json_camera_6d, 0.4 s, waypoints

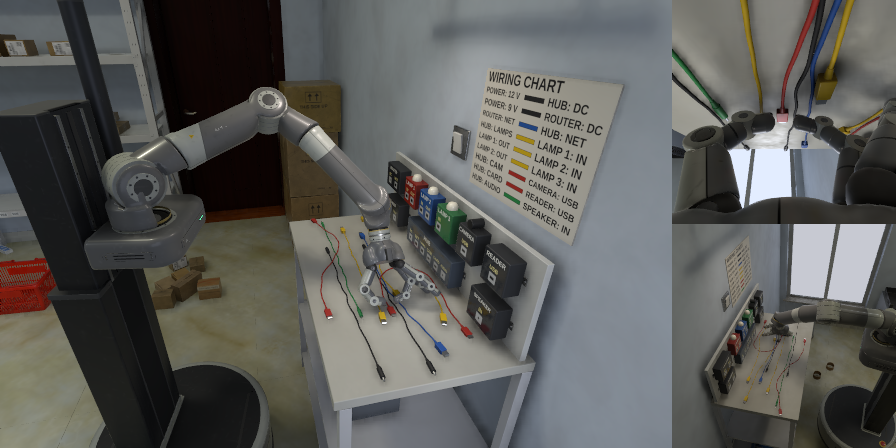R 149 217 1015, 15 99 -3, 97 -14 18, 22, tips 0 -23 158, 30 125 157, 0 22 160, -30 124 157. Camera 671, -1 -89 -45
{"arm": {"position": [0.149, 0.217, 1.015], "rotation": [-0.175, 0.060, 0.983, 0.973, -0.145, 0.182], "gripper": 0.022, "thumb": [0.000, -0.023, 0.158], "index": [0.030, 0.125, 0.157], "middle": [0.000, 0.022, 0.160], "ring": [-0.030, 0.124, 0.157]}}

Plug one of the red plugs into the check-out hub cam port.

{"arm": {"position": [0.149, 0.232, 1.022], "rotation": [-0.171, 0.063, 0.983, 0.972, -0.152, 0.179], "gripper": 0.022, "thumb": [0.000, -0.024, 0.158], "index": [0.030, 0.125, 0.157], "middle": [0.000, 0.021, 0.160], "ring": [-0.030, 0.125, 0.157]}}
